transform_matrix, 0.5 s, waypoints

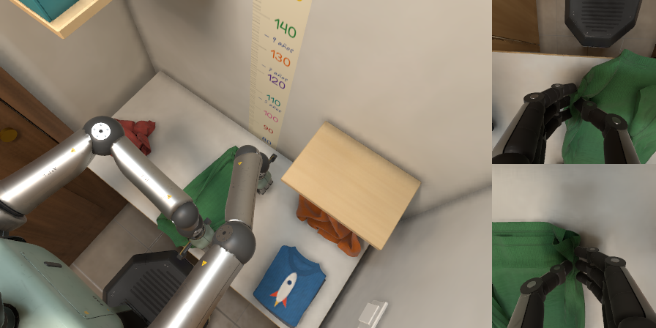R 683 -108 27, 6 -2 -100, 1 -100 2, 3, tips 0 -11 145, 23 10 146, 0 10 147, -23 9 147. L 398 -98 58, 0 -11 -99, 1 99 -11, 2, tips 0 8 143, 23 -6 145, 0 -11 147, -23 -7 145. Base. Camera 371 -287 1176, 28 21 -94, 62 -78 1
right matrix: 0.998 0.008 0.062 0.683 0.009 -1.000 -0.016 -0.108 0.062 0.017 -0.998 0.027; gripper: 0.003; thumb: 0.000 -0.011 0.145; index: 0.023 0.010 0.146; middle: 0.000 0.010 0.147; ring: -0.023 0.009 0.147
left matrix: -1.000 0.007 -0.002 0.398 0.007 0.994 -0.112 -0.098 0.001 -0.112 -0.994 0.058; gripper: 0.002; thumb: 0.000 0.008 0.143; index: 0.023 -0.006 0.145; middle: 0.000 -0.011 0.147; ring: -0.023 -0.007 0.145
base: 0.000 0.000 0.000

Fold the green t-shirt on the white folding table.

right matrix: 0.998 0.008 0.062 0.683 0.009 -1.000 -0.016 -0.103 0.062 0.016 -0.998 0.031; gripper: 0.002; thumb: 0.000 -0.011 0.144; middle: 0.000 0.009 0.147; ring: -0.023 0.009 0.146
left matrix: -1.000 0.006 -0.004 0.397 0.007 0.977 -0.211 -0.068 0.002 -0.211 -0.977 0.074; gripper: 0.000; thumb: 0.000 0.004 0.141; index: 0.023 -0.005 0.144; middle: 0.000 -0.005 0.144; ring: -0.023 -0.006 0.145
